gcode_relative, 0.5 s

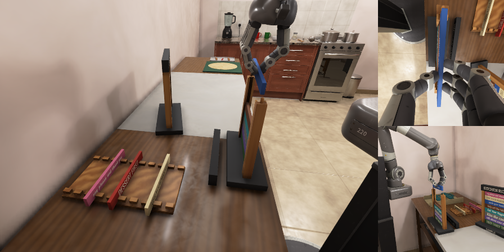R 252 -312 335, 4 -8 -100, 95 -31 7, 5, tips 0 -15 176, 30 13 178, 0 13 178, -30 13 178. Base. Camera 538 224 463, -13 -85 -51, -99 15 0

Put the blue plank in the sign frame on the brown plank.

G91 G1 X-0.2 Y0.7 Z-19.2 A-0.6 B-0.4 C0.0 S0.0
